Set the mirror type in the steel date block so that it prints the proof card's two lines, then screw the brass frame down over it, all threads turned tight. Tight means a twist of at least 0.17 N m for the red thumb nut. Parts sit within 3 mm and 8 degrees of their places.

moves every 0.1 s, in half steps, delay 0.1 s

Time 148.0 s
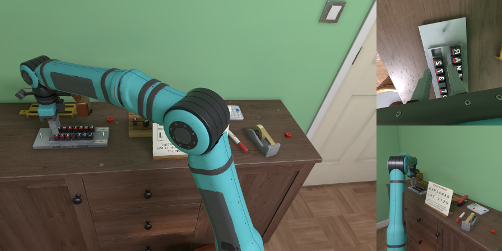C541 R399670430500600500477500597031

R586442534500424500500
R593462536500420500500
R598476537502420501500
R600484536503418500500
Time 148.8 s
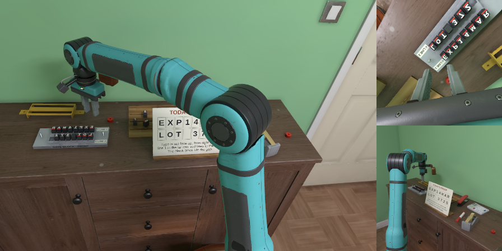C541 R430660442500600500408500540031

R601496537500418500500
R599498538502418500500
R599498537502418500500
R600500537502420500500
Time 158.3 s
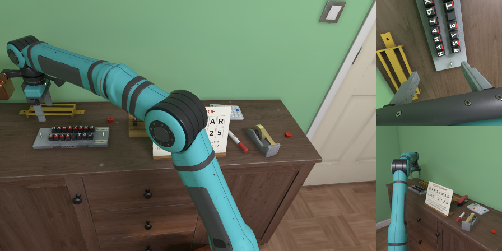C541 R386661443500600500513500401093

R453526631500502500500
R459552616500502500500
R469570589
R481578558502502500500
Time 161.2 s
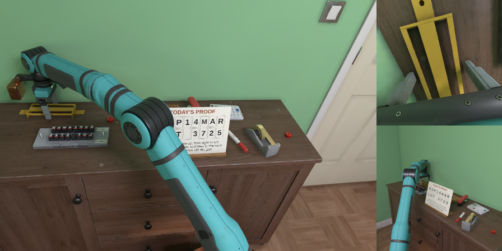C541 R375686473501600500511500401096

R502496498500500500460
R502496498500500500490
R502496498500500500490
R502496498500500500490
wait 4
R502478498
R502456496
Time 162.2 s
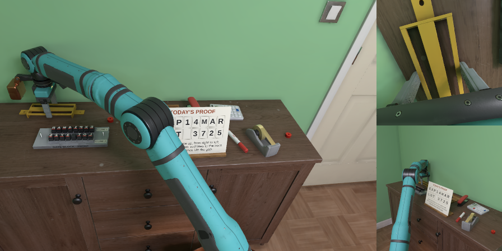C541 R375686473500600500511500401075

R507418493
R514386483
R532372463500498500500
R553376441
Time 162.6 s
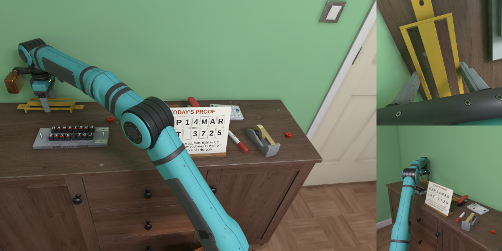C541 R375676472500600500511500401075

R576402416
R592434398500498502500
R602468387
R604494386500498500500
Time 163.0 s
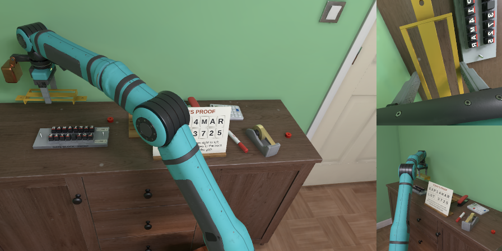C541 R386659460500600500512500401075

R598522391500498500500
R589546402
R566564428
R543570453
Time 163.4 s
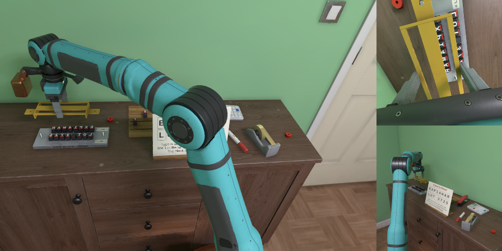C541 R401660444500600501513501401075

R521562477
R510546489
R504522497500498500500
hold
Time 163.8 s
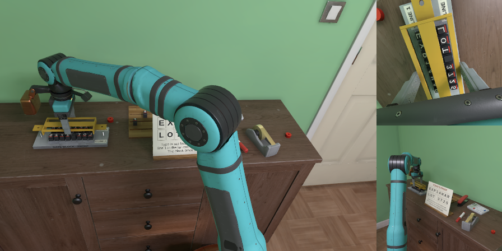C541 R408672436500600500513500401075

hold
hold
R502496498
R502500498
R502504498
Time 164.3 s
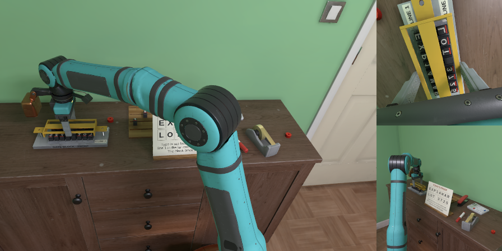C541 R408675436500600500514500401075

R500508498
R500508498
R500508498
R502504498
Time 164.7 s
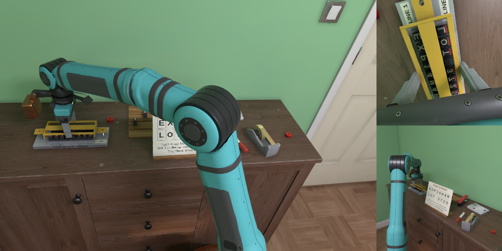C541 R408677436500600500514500401075

R502502498
R503500496
R502500498
R502502498
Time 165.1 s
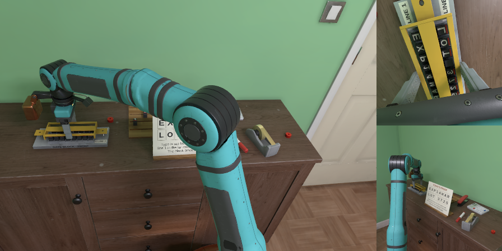C541 R408678436500600500514500401075

R502504498500500498500
R502508498
R500506498
R502504500
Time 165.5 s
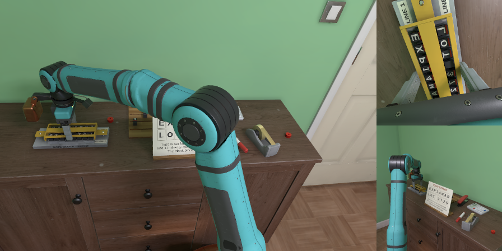C541 R408680436501600500514500401075

R502500498
hold
R503498496
R500498498
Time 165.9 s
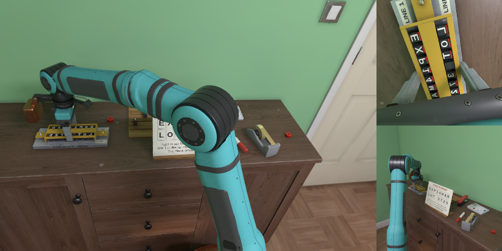C541 R408681436501600500514500401075

R500502498
R500504500
R502506498
R502506498
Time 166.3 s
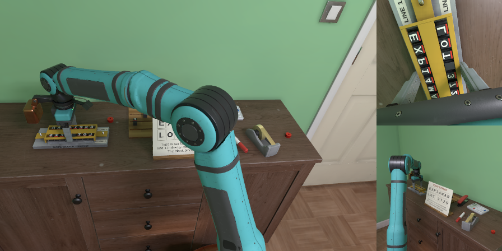C541 R408682436501600500514500401075

hold
hold
R502496498
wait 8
R502496498500500500510
hold
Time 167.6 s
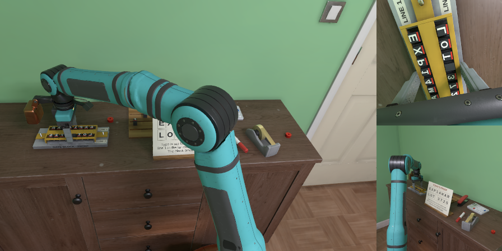C541 R408682436501600500514500401075

hold
hold
R500488498
R500470498
R504438501500502500500
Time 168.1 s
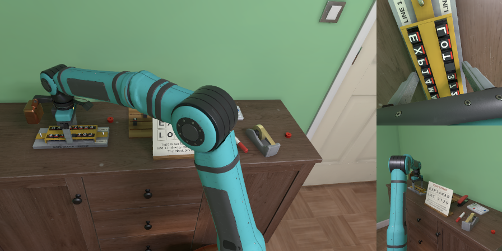C541 R408682436501600500514500401085

R510402501
R523374507500504500500
R539360511500508500500
R558360520500512500500
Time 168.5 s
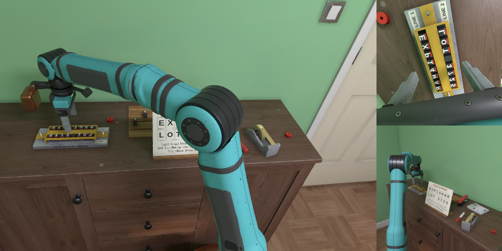C541 R410666437501600500512500401085

R577368527500516500500
R597382534500518500460
R613396539500522500460
R626414540500524500467
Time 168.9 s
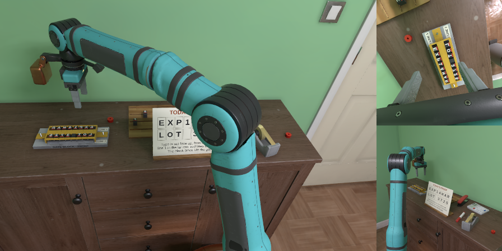C541 R423644442500600500503500400062

R633430542500526500500
R641444541500526500500
R645456541502524500500
R649464539502524500500
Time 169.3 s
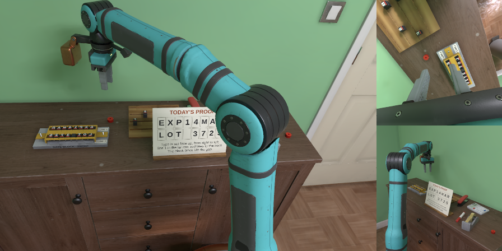C541 R443633448500600499490499401040

R651472537502524498500
R653480536500526498500
R654484532500526498500
R654490531500526500500
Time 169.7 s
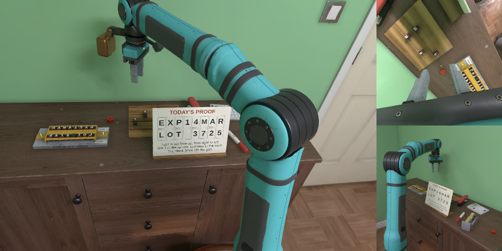C541 R471628456500600499473499404040

R657494528502524499500
R657496527502524499500
R657498524501524497500
R656498521501526497500
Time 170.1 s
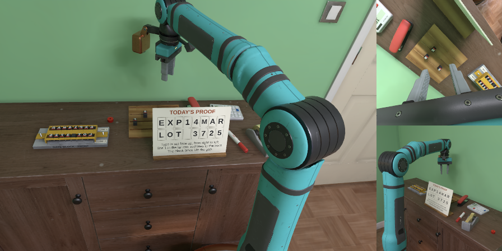C541 R498627461500600500459499409040

R657500519501526497500
R658498518502526499500
R659498513502524499500
R660500511500524500500
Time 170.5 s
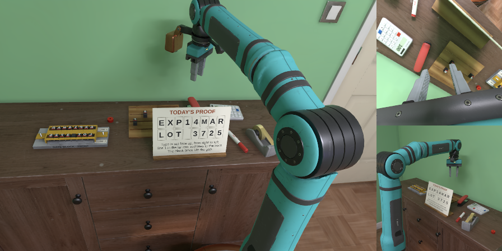C541 R521627464500600500447500415040

R660500508499524498500
R658504507500526497500
R658506504500526497500
R657510500502524499500
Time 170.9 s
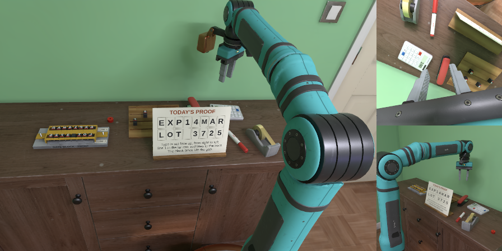C541 R551628466500600499434499425040

R659516498501524499500
R656524495501524499500
R654532494500526497500
R651540492500526497500
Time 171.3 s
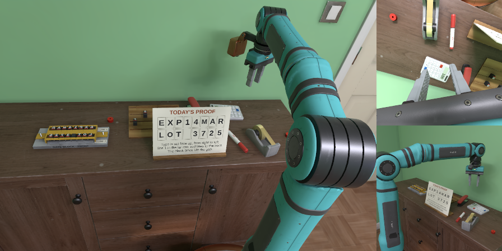C541 R578631466499600500424499435040

R650550490500526497500
R644564488500524497500
R636576486501524498500
R623592486501522498500
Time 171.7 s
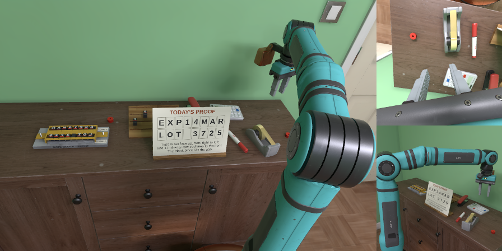C541 R603640464500600500415499448040

R610606486501522498500
R593620489499518497500
R572632489499514497500
R550628492501510498500
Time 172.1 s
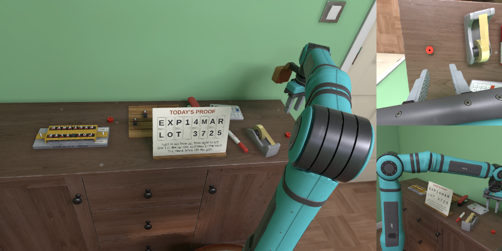C541 R622658462500600500409499459040

R531616494500506500500
R517594496
R505570498
R501544498501500498500
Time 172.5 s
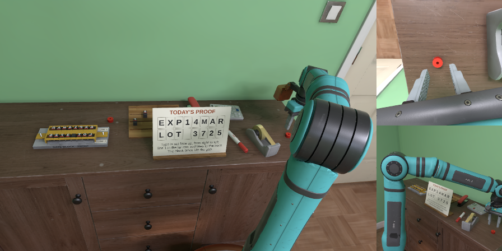C541 R627677461499600499407499462040

hold
R498506499
hold
R498498499
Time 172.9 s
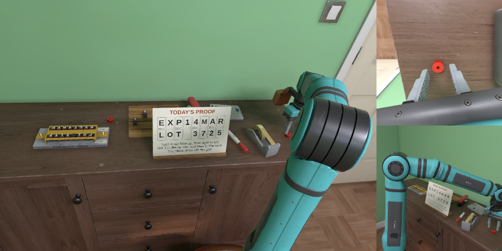C541 R627682461500600500407500462040

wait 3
R496498498
hold
hold
R496496498
hold
hold
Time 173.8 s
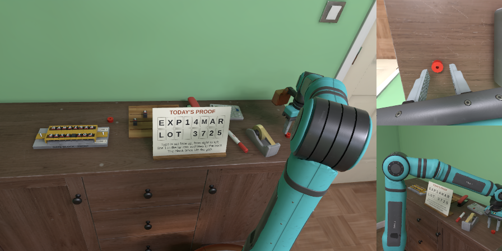C541 R627682461500600500407500462040

R499498497
R501502498
R503508499
R503510499
R503512499
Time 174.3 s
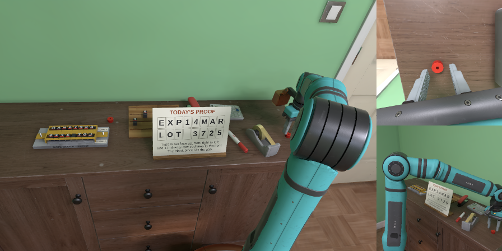C541 R627683461500600500407500462040

R503510499
R503512499
R501512498
R499512497
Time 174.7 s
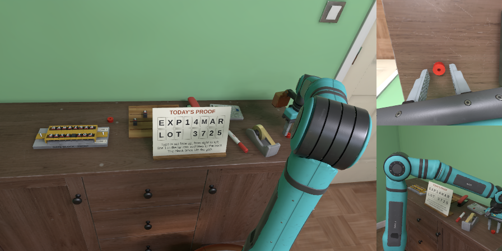C541 R628685462500600500407500462040

R499510497
R498508499
R498506499
hold
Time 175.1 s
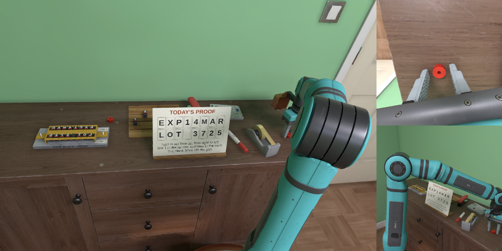C541 R628687461500600500407500462040

hold
R499498497500500500460
hold
hold
